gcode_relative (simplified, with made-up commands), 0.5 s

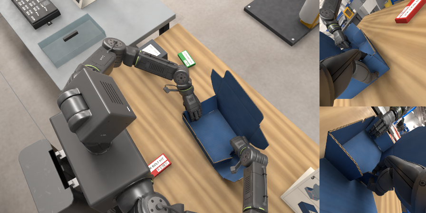R 507 -117 846, 18 -3 -98, 14 99 0, 0, tips 14 30 90, 17 41 90, 5 38 52, -9 36 47, -18 35 42. L 436 125 836, 0 -5 -100, 5 100 -5, 29, tips 15 -31 102, 18 -72 106, 4 -72 105, -11 -71 102, -23 -75 92. Base. Camera 84 -303 2034, 19 40 -90, 86 -51 -4

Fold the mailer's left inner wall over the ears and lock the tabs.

T2 G91 G1 X0.2 Y5.3 Z-0.5 A0.0 B0.0 C0.0 S11.1
T2 M100 (thumb) -1.1 -1.9 -0.2
T2 M100 (index) -0.6 3.6 -1.6
T2 M100 (middle) 0.0 3.6 -1.1
T2 M100 (ring) -0.1 0.8 -0.9
